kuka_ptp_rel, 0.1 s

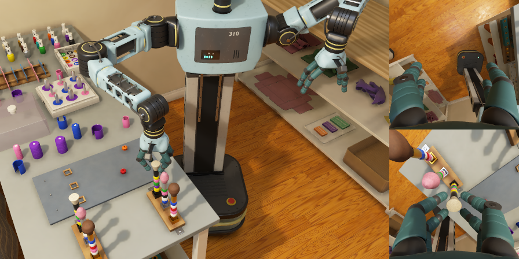R joints 94 52 -95 94 93 -89 145, 508 -253 171, 0 0 -100, -23 -97 0, 22, tips 19 -19 131, 19 19 131, -19 19 131, -19 -19 131. L joints -9 130 30 112 -47 89 -54, 386 277 361, 0 0 -100, 0 -100 0, 112, tips 19 66 131, 19 -66 131, -19 -66 131, -19 66 131. Torso joints 697. Base. Camera 1333 -246 1076, -73 10 -68, 10 99 4

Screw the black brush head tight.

R: PTP_REL {A1 -0.48, A2 0.00, A3 0.58, A4 -0.02, A5 -0.26, A6 -0.26, A7 -11.14}
